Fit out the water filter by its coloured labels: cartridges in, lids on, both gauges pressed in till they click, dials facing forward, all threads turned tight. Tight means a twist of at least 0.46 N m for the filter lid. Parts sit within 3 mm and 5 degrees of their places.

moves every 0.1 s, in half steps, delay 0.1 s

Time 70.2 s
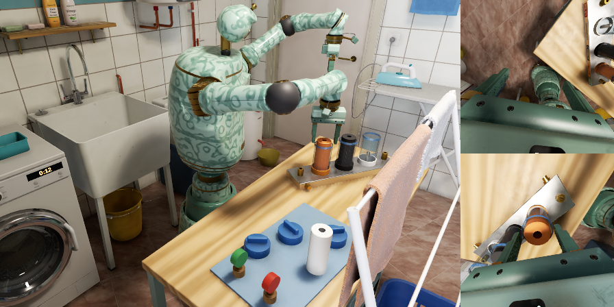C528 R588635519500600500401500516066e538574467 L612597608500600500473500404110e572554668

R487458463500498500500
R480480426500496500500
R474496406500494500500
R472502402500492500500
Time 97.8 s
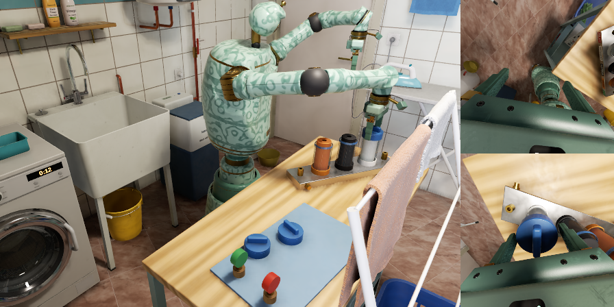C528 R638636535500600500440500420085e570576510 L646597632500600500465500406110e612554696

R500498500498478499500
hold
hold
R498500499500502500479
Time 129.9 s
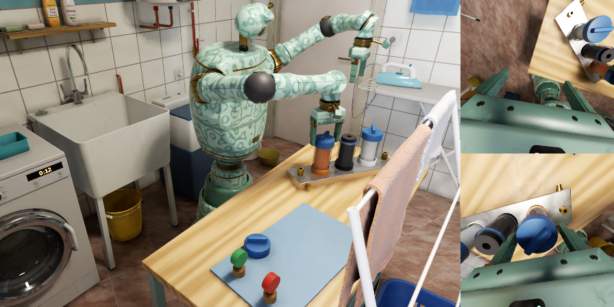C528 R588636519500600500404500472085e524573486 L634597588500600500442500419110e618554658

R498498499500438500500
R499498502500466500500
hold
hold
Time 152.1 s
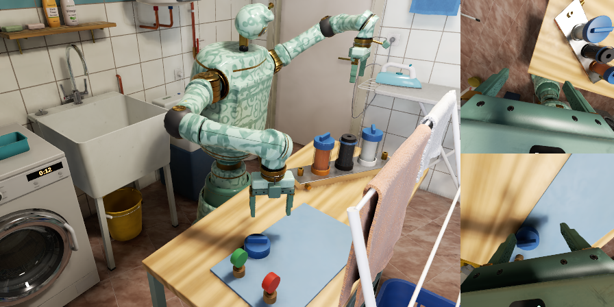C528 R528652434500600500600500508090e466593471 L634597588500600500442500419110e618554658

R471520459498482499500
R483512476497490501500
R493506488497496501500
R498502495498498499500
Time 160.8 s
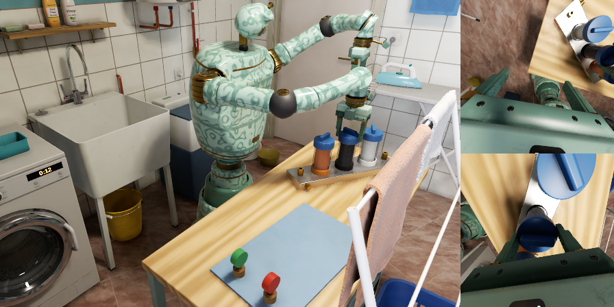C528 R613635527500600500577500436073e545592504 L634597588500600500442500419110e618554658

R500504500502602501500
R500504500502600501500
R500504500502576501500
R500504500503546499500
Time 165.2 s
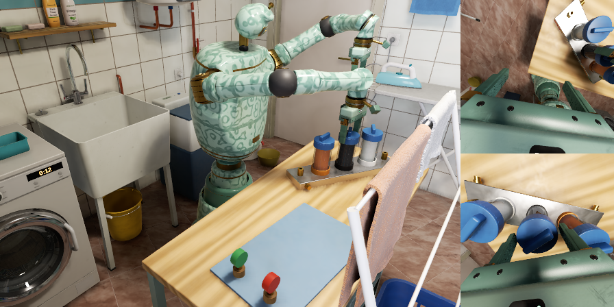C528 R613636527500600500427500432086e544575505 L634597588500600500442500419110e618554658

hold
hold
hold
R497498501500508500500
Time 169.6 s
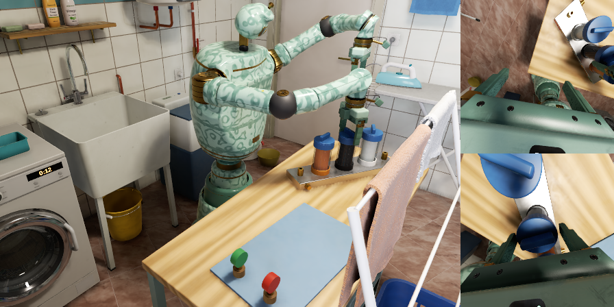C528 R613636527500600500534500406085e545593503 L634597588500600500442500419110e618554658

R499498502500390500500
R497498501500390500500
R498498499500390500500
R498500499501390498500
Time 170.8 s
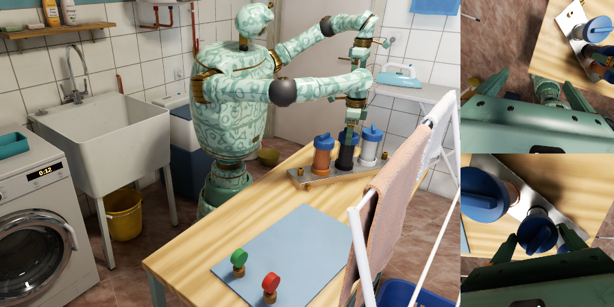C528 R613636526500600500528500596085e544582503 L634597588500600500442500419110e618554658

R499498502500392500500
R499498502500390500500
R498500499501392498500
R498498499501392498500e497498496
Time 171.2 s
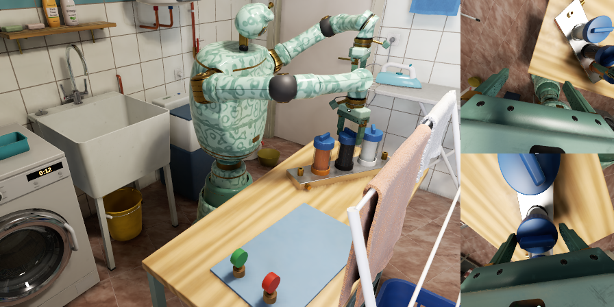C528 R613636527500600500448500585085e544579504 L634597588500600500442500419110e618554658

R498498499500390500500
R499500502500390500500
R499498502500390500500
R499498502500392500500
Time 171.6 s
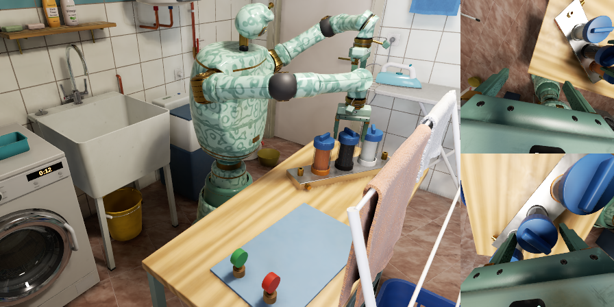C528 R613636526500600500404500529085e544578504 L634597588500600500442500419110e618554658

R500498500500390500500
R498500499500396500500
R498500499500422500500
R499498502500452500500
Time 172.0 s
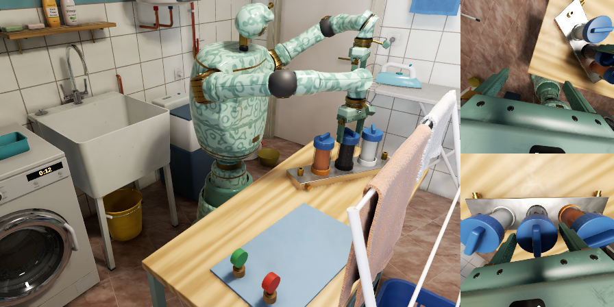C528 R613636526500600500413500450085e544576505 L634597588500600500442500419110e618554658

R499498502500478500500
hold
hold
R498500499500502500479
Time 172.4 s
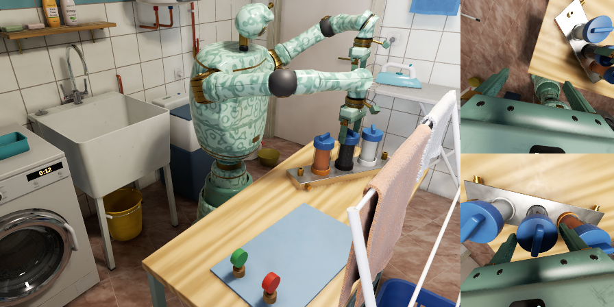C528 R613636527500600500427500432085e544575505 L634597588500600500442500419110e618554658

hold
R499498502500500500500
hold
R498498499500508500500
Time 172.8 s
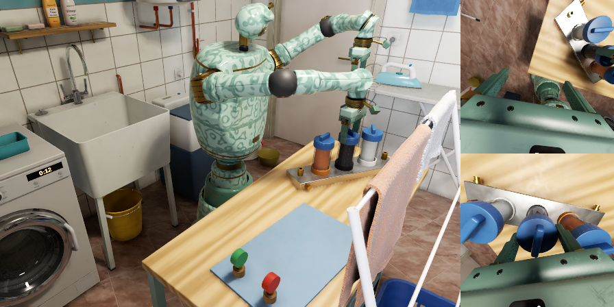C528 R613636527500600500426500432072e544575505 L634597588500600500442500419110e618554658

R498498499500546500500
R498498499500588500500
R498498499500606500500
R498498499500610500500e502512496
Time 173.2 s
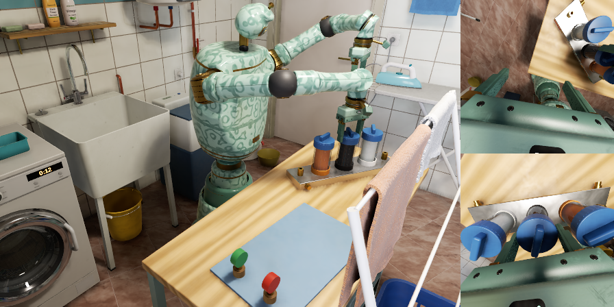C528 R613636527500600500404500471072e544576505 L634597588500600500442500419110e618554658

R498498499500610500500
R498498499500610500500
R498498499500610500500
R498498499500610500500
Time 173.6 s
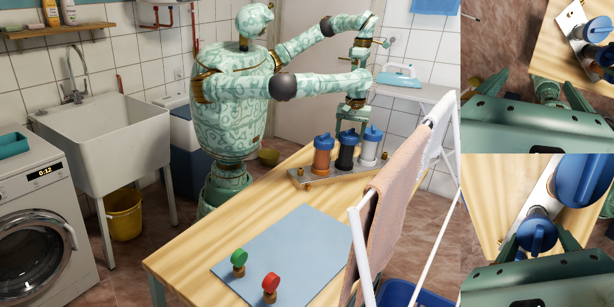C528 R613636527500600500414500552072e544578504 L634597588500600500442500419110e618554658

R498498499500608500500
R498498499500610500500
R498498499502610501500
R498498499502610501500e504518497
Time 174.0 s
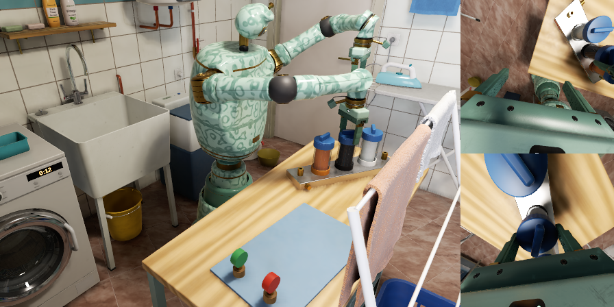C528 R613636527500600500470500595072e544580504 L634597588500600500442500419110e618554658

R498498499502610501500
R498498499502608501500
R498498499502608501500
R498498499502610501500
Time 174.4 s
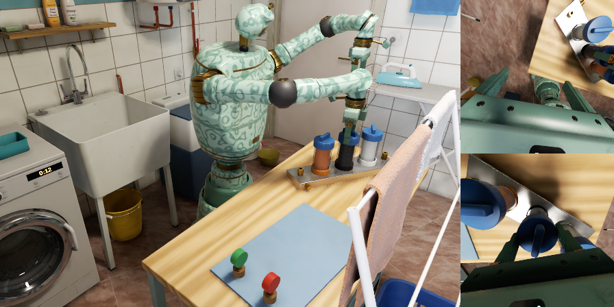C528 R613637527500600500559500581072e544583503 L634597588500600500442500419110e618554658

R498498499502612501500
R500498500502610501500
R500498500502610501500
R500498500502610501500
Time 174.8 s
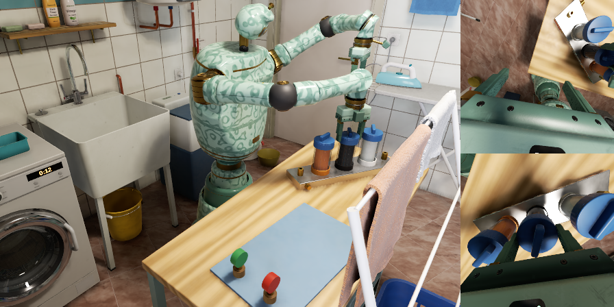C528 R613637527500600500600500510072e545585503 L634597588500600500442500419110e618554658

R500496500502610501500e500522500
R500496500500608500500
R500496500500608500500
R500496500500610500500
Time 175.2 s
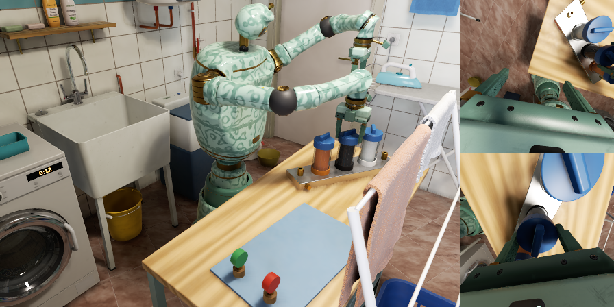C528 R613637527500600500574500433072e545590503 L634597588500600500442500419110e618554658

R500496500501610498500
R500496500501604498500
R500496500501578498500
R500496500501546498500
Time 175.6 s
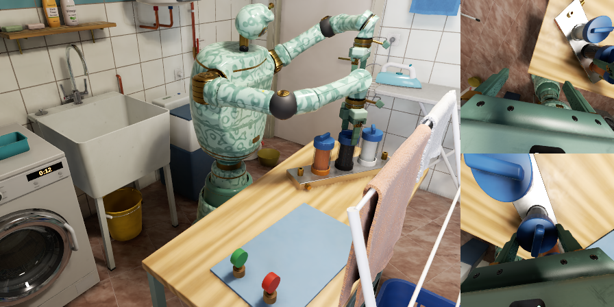C528 R613637527499600500505500400072e545593503 L634597588500600500442500419110e618554658

R500496500500522500500
hold
hold
R500496500501498498513
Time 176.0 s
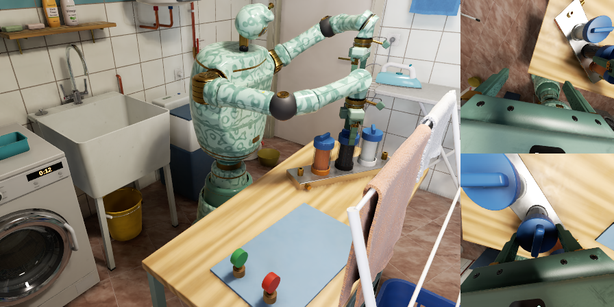C528 R613637527499600500489500401072e546594504 L634597588500600500442500419110e618554658

hold
hold
hold
R499500502500492500500
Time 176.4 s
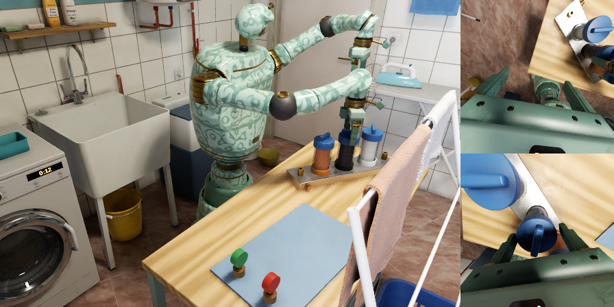C528 R613637526500600500490500401085e545594503 L634597587500600500442500419110e618554658

R499500502500456500500
R497498501500418500500
R498498499500402500500
R500498500500400500500
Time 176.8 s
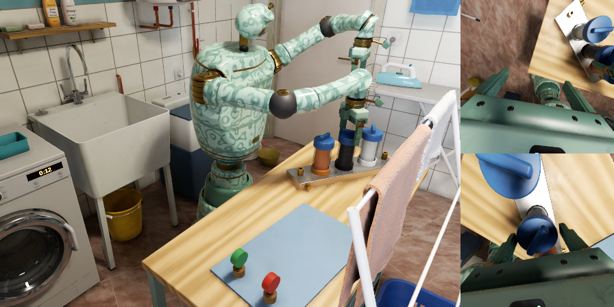C528 R613637527500600500522500403085e545592503 L634597588500600500442500419110e618554658

R500498500500398500500
R497500501500398500500
R497500501500396500500e498492499
R499500502501398498500
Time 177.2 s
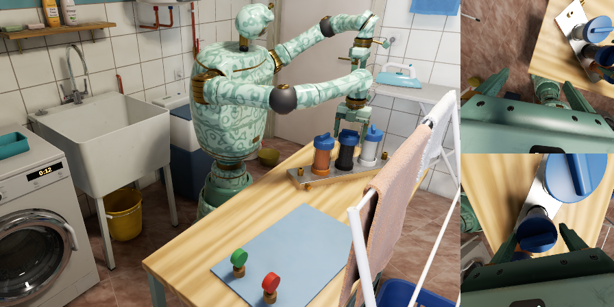C528 R613637526499600500589501454085e545588503 L634597588500600500442500419110e618554658

R499498502501398498500
R498498499498398499500
R498498499500398500500
R499498502500398500500
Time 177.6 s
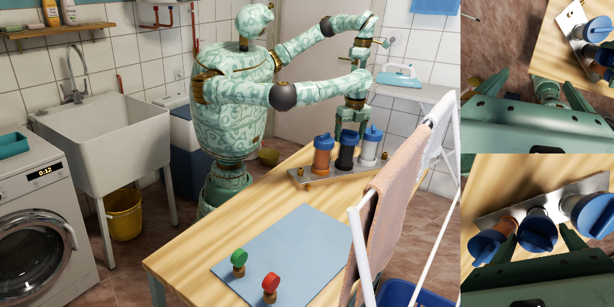C528 R613637526500600500595500530085e545586503 L634597588500600500442500419110e618554658

R499498502500398500500
R499500502500398500500
R500498500501398498500
R498498499501400498500
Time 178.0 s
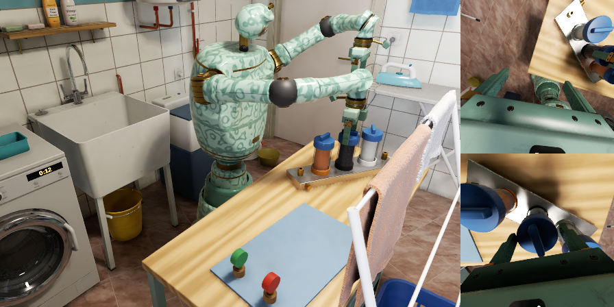C528 R613637527500600500547500588085e545582503 L634597588500600500442500419110e618554658

R498498499500398500500
R497500501500398500500
R499500502500398500500
R500498500500398500500
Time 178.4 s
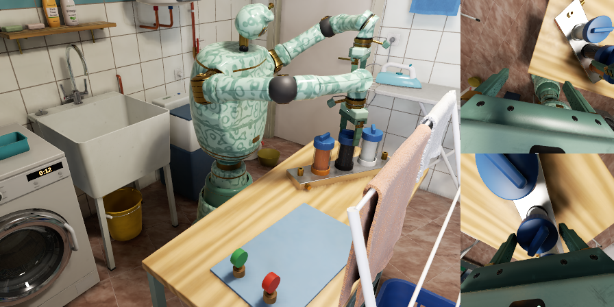C528 R613637527500600500471500596085e544580504 L634597588500600500442500419110e618554658

R500498500501400498500e500498500
R497500501501398498500
R497500501500398500500
R500498500500402500500
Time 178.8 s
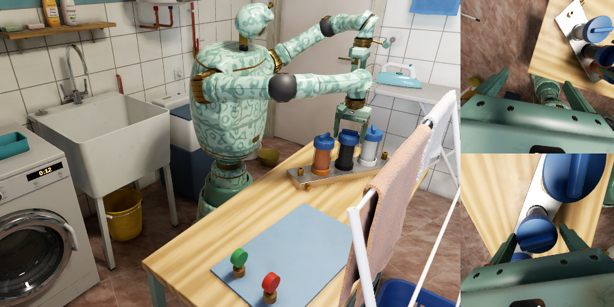C528 R613637527500600500418500557085e544579504 L634597588500600500442500419110e618554658

R500498500500428500500
R498498499500456500500
R497498501500478500500
hold
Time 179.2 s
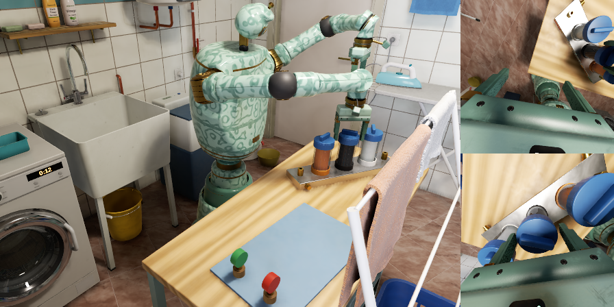C528 R613637526500600500400500504085e544577504 L634597588500600500442500419110e618554658

hold
R500498500500500500479
hold
hold
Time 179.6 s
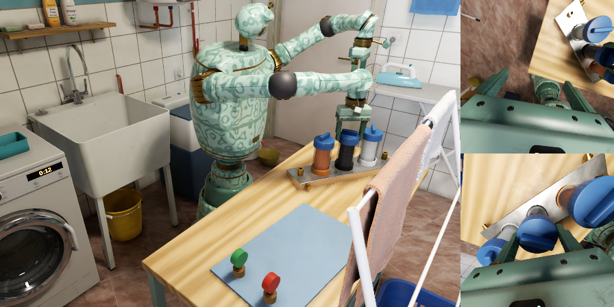C528 R613637526500600500400500501073e544577504 L634597588500600500442500419110e618554658

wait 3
R497500501500544500500
R497500501500588500500
R499500502500604500500
R499500502500604500500
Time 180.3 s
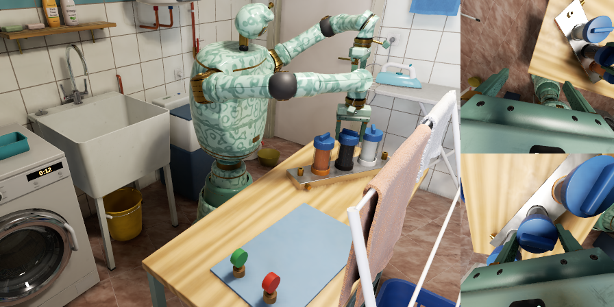C528 R613637526500600500406500533073e544578504 L634597588500600500442500419110e618554658

R499500502500602500500
R500498500500602500500e502518496
R500498500500604500500
R500498500502604501500
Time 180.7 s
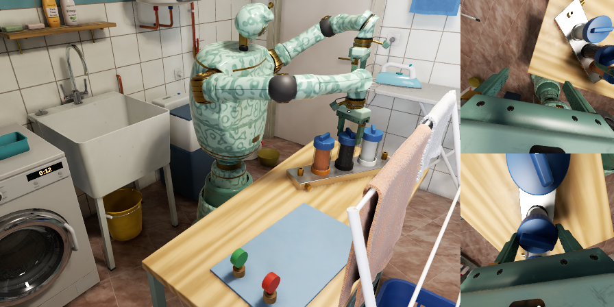C528 R613637527500600500457500590073e544580504 L634597588500600500442500419110e618554658

R500498500502602501500
R500498500502604501500
R500498500502604501500
R500498500502604501500
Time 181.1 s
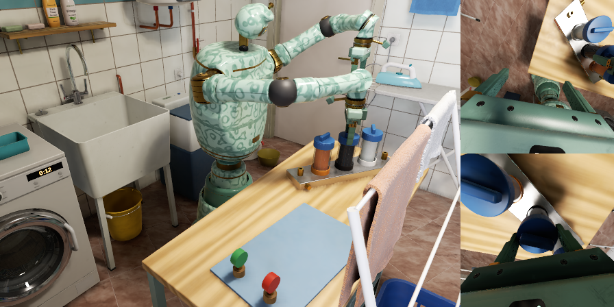C528 R613637527500600500524500597073e544582503 L634597588500600500442500419110e618554658

R500498500502604501500
R500498500502602501500
R500498500500604500500
R500498500500604500500
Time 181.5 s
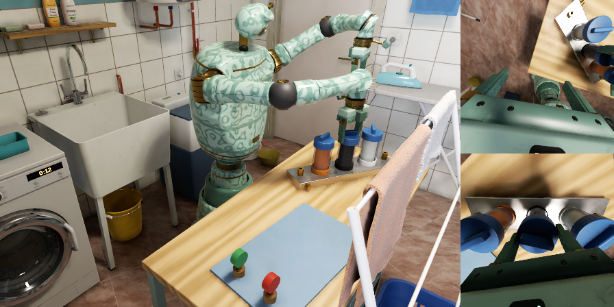C528 R613637527500600500590500543073e545585503 L634597588500600500442500419110e618554658

R498498499500602500500
R498498499500604500500
R498498499500604500500e502522501
R498498499500600500500
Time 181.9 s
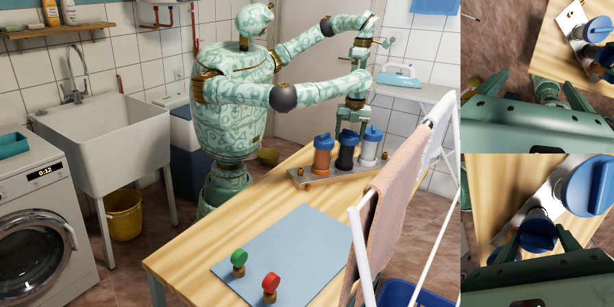C528 R613637527500600500597500476073e545587503 L634597588500600500442500419110e618554658

R498498499500586500500
R498498499500570500500
R498498499500550500500
R498498499500534500500
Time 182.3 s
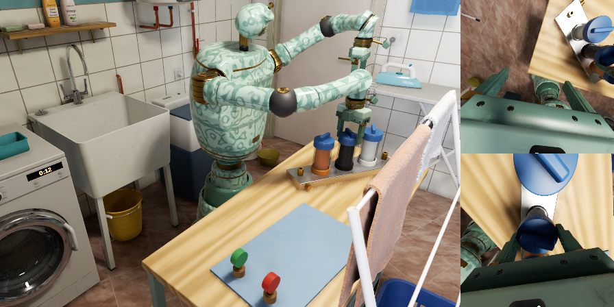C528 R613637527500600500554500416073e545591503 L634597588500600500442500419110e618554658

R498498499500520500500
hold
hold
R498498499500508500500
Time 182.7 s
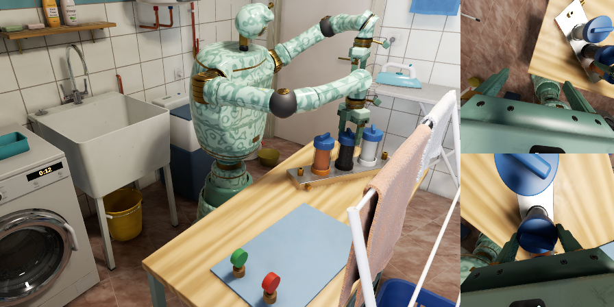C528 R613637527500600500541500409073e545592503 L634597588500600500442500419110e618554658

R498498499500512500500
R498498499500514500500
R498498499500514500500
R498498499500512500500
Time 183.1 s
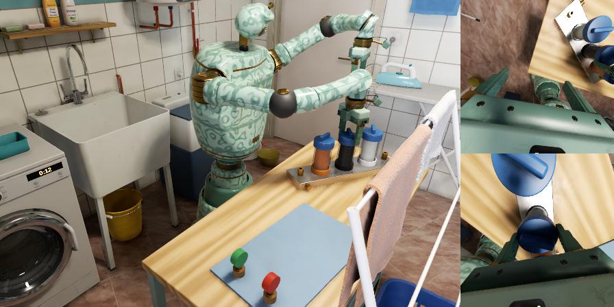C528 R613637527500600500537500407073e545592503 L634597588500600500442500419110e618554658

R498498499500512500500
hold
hold
R498498499500508500514
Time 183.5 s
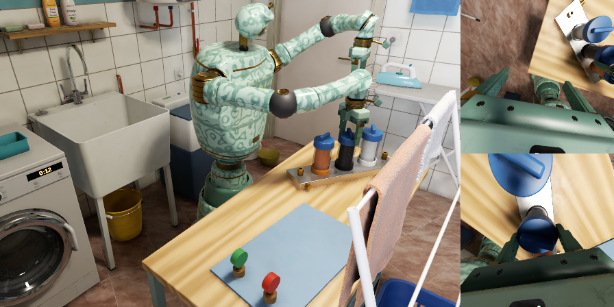C528 R613637527500600500534500406073e545592503 L634597588500600500442500419110e618554658

hold
hold
hold
hold
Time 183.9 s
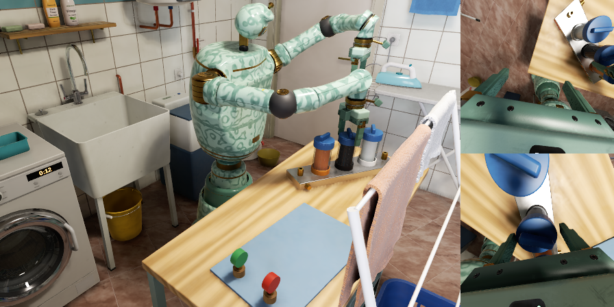C528 R613637526500600500532500405087e545592503 L634597587500600500442500419110e618554658

hold
hold
R499468502
R499440502
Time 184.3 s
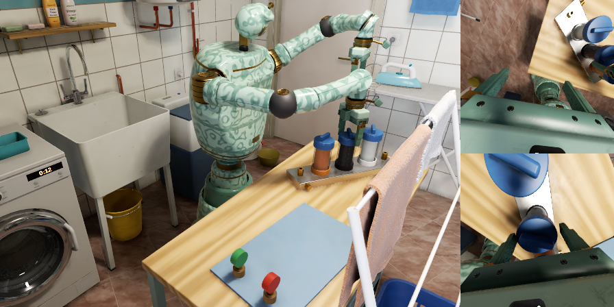C528 R613637527499600500531500405087e545592503 L634597588500600500442500419110e618554658

R497432501
R497444501
R500466500
hold
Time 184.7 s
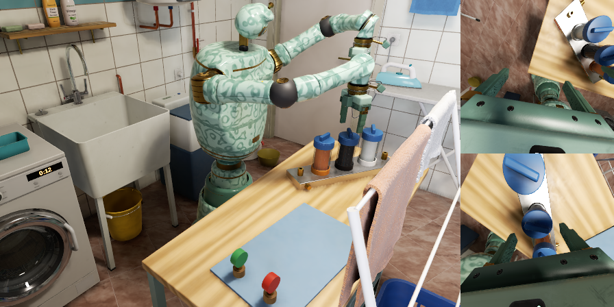C528 R613624527500600500531500405087e545584505 L634597588500600500442500419110e618554658

hold
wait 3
B500498501
B499491502
B497480503
